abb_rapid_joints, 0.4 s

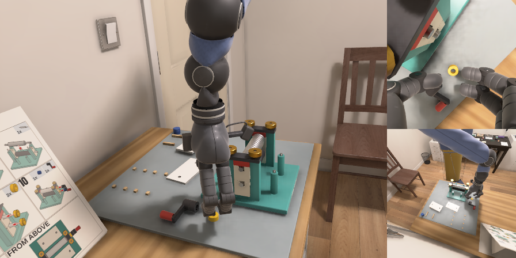R joints 101 9 -116 89 -65 9 69, 792 83 48, 3 1 -100, -19 98 0, 28, tips 0 -26 158, 15 25 161, -15 24 160. Torso joints 716. Camera 778 612 429, 7 -92 -38, -100 -4 -8
MoveAbsJ [100.8,8.7,-116.0,88.9,-65.1,9.2,69.2], vmax, fine, tool0;
g_MoveTo 27.7;
Set_thumb [0.0,-26.0,158.5];
Set_index [15.2,24.6,160.6];
Set_middle [-15.2,23.9,160.1];
Set_torso [716.3];

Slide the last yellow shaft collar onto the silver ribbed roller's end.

MoveAbsJ [99.6,9.0,-115.2,88.8,-65.4,7.7,69.0], vmax, fine, tool0;
g_MoveTo 27.8;
Set_thumb [0.0,-25.9,158.5];
Set_index [15.2,24.7,160.5];
Set_middle [-15.2,23.7,160.0];
